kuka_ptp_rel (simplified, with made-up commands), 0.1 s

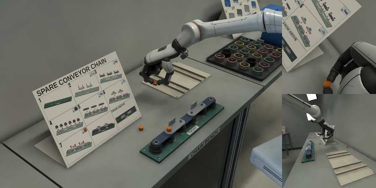R joints -32 14 97 4 37 -29, 592 389 111, 1 3 -100, 74 68 3, 4, tips 24 48 154, 26 82 156, 9 64 89, -14 61 79, -31 60 72. Torso joints 414. Base. Camera -556 1233 968, 70 -47 -54, -54 -84 3

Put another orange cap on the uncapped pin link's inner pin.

PTP_REL {A1 -2.61, A2 -3.00, A3 3.11, A4 -9.22, A5 0.27, A6 9.77}
GRIP(0.0)
